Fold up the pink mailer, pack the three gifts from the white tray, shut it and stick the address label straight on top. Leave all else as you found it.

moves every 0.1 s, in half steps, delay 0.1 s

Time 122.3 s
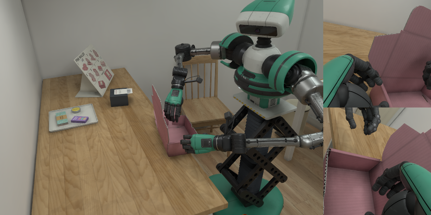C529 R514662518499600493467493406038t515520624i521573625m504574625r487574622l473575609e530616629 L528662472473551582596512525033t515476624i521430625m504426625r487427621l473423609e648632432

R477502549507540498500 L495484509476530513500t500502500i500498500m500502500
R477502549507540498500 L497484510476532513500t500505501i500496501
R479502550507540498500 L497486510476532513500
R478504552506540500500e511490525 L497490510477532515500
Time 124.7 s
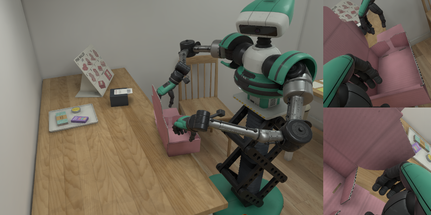C529 R500666552500600500405500469038t515520624i521573625m504574625r487574622l473575609e538615645 L525664478501597526547523415036t515479624i521428625m504428625r487427621l473425609e615638439

L499506507484520510500
L499506507485520508500
L499508504488518508500t500499500i500501500r500501500l500501500
L500524503492512506500t500495499i500503499m500501500
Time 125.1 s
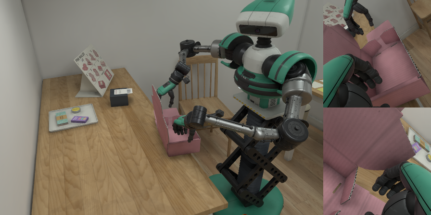C529 R500666552500600500405500469038t515520624i521573625m504574625r487574622l473575609e538615645 L525665479497599515534515407036t515479624i521428625m504428625r487427621l473425609e612638440

L499538502t500499500i500501500m500499500
L500544500m500501500e504508501
L500538500
L500534500m500501500
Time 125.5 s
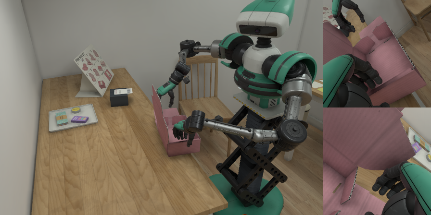C529 R500666552500600500405500469038t515520624i521573625m504574625r487574622l473575609e538615645 L525673479496599513530514406033t515477624i521429625m504428625r487428621l473426609e612639441

L500534500
L503534497m500499502
L501528496m500498504
R497502497500500500500 L502514494m500497505
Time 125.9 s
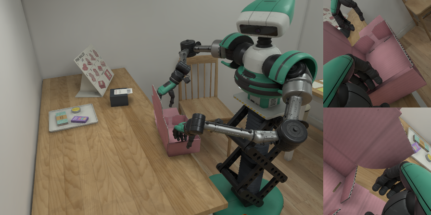C529 R501665552500600500405500469038t515520624i521573625m504574625r487574622l473575609e538615645 L524674480494599515529516406032t515477624i521429625m504431622r487428621l473426609e612640441

L502498494m500496506
L501484496
L499476502495500496500t500499500i500501500m500499502r500501500l500501500
R500498500 L492480519485498493500m500501499
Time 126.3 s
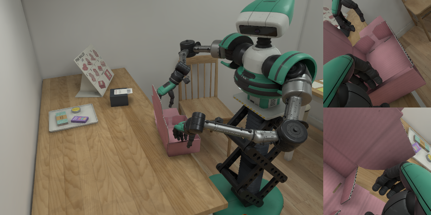C529 R500666552500600500405500469038t515520624i521573625m504574625r487574622l473575609e538615645 L525672479495599514530515406034t515477624i521429626m504427627r487428621l473426609e612640440

L485494534475494492500m500502498
L486518532477496494500
L491538516
L497550503496498499500
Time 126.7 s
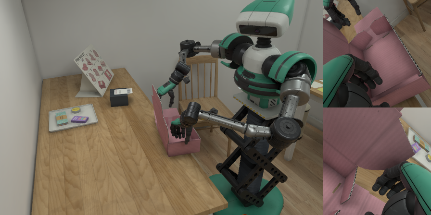C529 R500666552500600500405500469038t515520624i521573625m504574625r487574622l473575609e538615645 L522673484500600500532500405032t515476624i521429625m504429625r487429621l473427609e607638442

L501552498
L503534500500500500500
hold
hold
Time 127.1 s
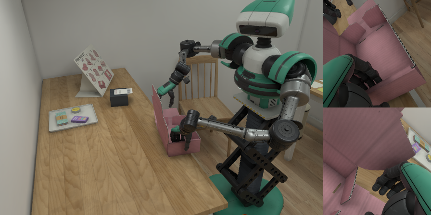C529 R501666552500600500405500469038t515520624i521573625m504574625r487574622l473575609e538615645 L522682484500600500533500406032t515476624i521429625m504429625r487429621l473427609e607641443

Lt500498500i500503500m500503500r500503500l499502500
Lt500496500i500505500m500505500r500505500l499504500
Li500506500r500505500l500505500
Lt500496500i500506500m500505500r500505500l500505500
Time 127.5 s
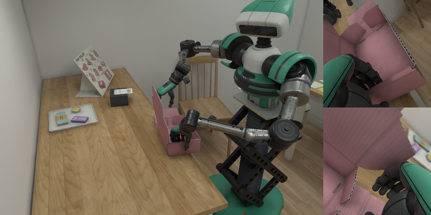C529 R500666552500600500405500469038t515520624i521573625m504574625r487574622l473575609e538615645 L522681484500600500533500405026t515474624i521433626m504433625r487433621l472429609e607641443

Lt500496500i500506500m500505500r500505500l500505500
Li500506500m500505500r500505500l500505500
Lt499496500i500506500m500505500r500505500l500506500
Lt499496500i500506500m500505500r500505500l500506500
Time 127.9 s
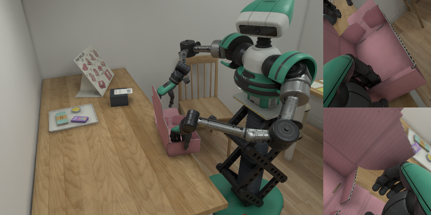C529 R500666552500600500405500469038t515520624i521573625m504574625r487574622l473575609e538615645 L522681484500600500533500406015t515470624i521441626m504439625r487439622l472436609e607641443

Lt500496500i500506500m500505500r500505500l500506500
Lt500496500i500507499m500505500r500499500l500506500
Lt500501500i500502499m500505500l500506500
Lt501492498i500505498m500502499r500501499l500507500
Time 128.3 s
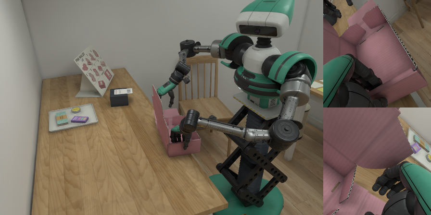C529 R500666552500600500405500469038t515520624i521573625m504574625r487574622l473575609e538615645 L522681484500600500533500405007t515468625i521446626m504444626r487442622l472443610e607641443

Lt503475490i499512495m500504497l501502499
Lt505461481i498519491m500507495r501504498l501503499
Lt505460478i498523489m500509495r501504499
Lt505461479i497524488m501510495l501502499
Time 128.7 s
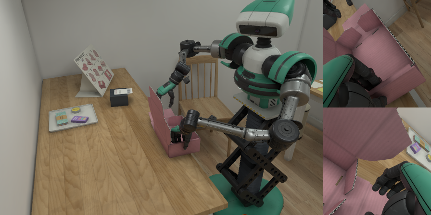C529 R500666552500600500405500469038t515520624i521573625m504574625r487574622l473575609e538615645 L522681484500600500533500405003t516465624i522446626m504446625r488444620l472446609e607641443

hold
Lr500502499
Lt504462479
hold
R493504499500494500500
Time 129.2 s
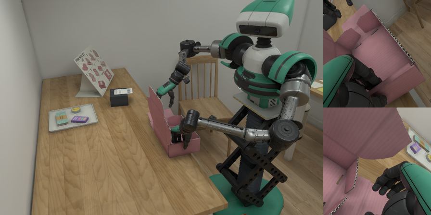C529 R500666552500600500405500469038t515520624i521573625m504574625r487574622l473575609e538615645 L522681484500600500533500405003t516464624i522446626m505446625r488445620l472446609e607641443

R480514496500484500500
R477532496500482500500
R487550497e500508500
R498562496i500501500l500501500
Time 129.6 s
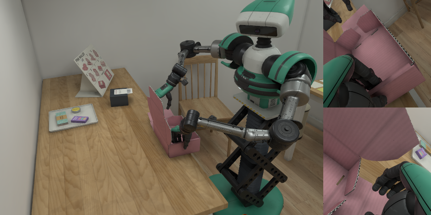C529 R497670551500600500408500461038t515520624i521573625m504574625r487574622l473575609e538616645 L522681484500600500533500405003t516464624i522446626m505446625r488445620l472447609e607641444

R504566493
R510554479t500497500i500503500m500503500r500503500l500503500
R515532458
R519514443t500495500i500505500m500505500r500505500l500504500
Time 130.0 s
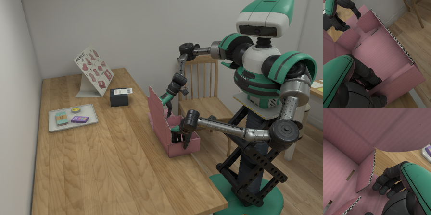C529 R498682548500600500408500461041t515519624i521575625m504575625r487576622l473578609e537620643 L522681484500600500533500405003t516464624i522446626m505446625r488445620l472447609e607641443

R522504440m500503500l500503500
R520502449t500495500i500505500m500504500r500505500l500505500 Lt503462480i497525487r500502499l502501500
R515500460t500496501i501504500m500503500
R511500468t501494501i501506500m500504500r500504500l500504500e489500473
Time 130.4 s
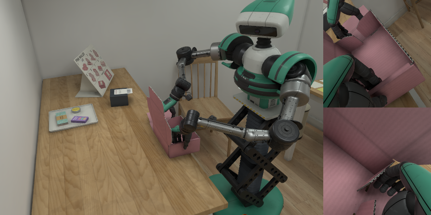C529 R502683537500600500408500461051t514514624i520580625m504580625r487581622l473583609e533623633 L522681484500600500533500406003t516464624i522446626m505446625r488446620l473446609e607641443

R509500474t501494500i501506500m500504500l500503500
R509500474t501494500i501506500m500504500r500504500l500504500
R511502475t501494500i500505500m500504500r500504500l501500501
R509500474t502493500i500506500m500505500r500505500l500503500
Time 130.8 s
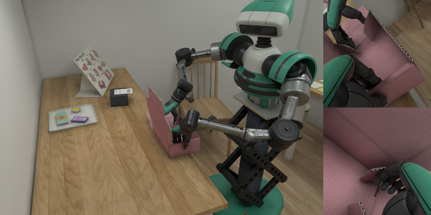C529 R504683532500600500408500461064t514507624i521587625m504585625r487585622l473588609e531624628 L522681484500600500533500406003t516464624i522446626m505446625r488446620l474447609e607640444

R508500475t502494500i500506500l500504499
R505502481t502492499m500507500r500506500l499506498 Lm500509496r501502499l499501500
R503500490t502488499i500506500m501513500r500510500l500509496
Rt501488499i500505500m501514500l500507497
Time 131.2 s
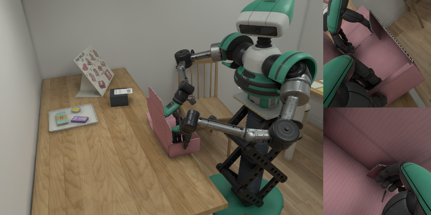C529 R505684527500600500408500461078t515499624i521594625m503591625r487592622l472593608e530625623 L522681484500600500533500406003t516464624i522446626m505446625r488446620l473447609e607640444

Rt501491499m501511499
Ll501502499
Rt500501500i500499500 L500500500
Rt499513502i499494501m500497500
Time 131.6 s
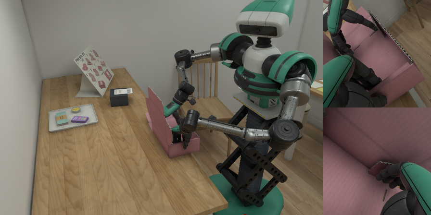C529 R505684527500600500408500461095t516490624i521598625m504602625r487598622l472598605e530625623 L522681484500600500533500406003t516464624i522446626m505446625r488446620l473448609e607640444

Rt500524503i499490502m500493501
R500486503t501535501i499483501m500489501r501498500l500498501
R499462504t502538496i500480500m500488500
R498440509499498502500t502531493i500482498m500489499r500495500l500496502
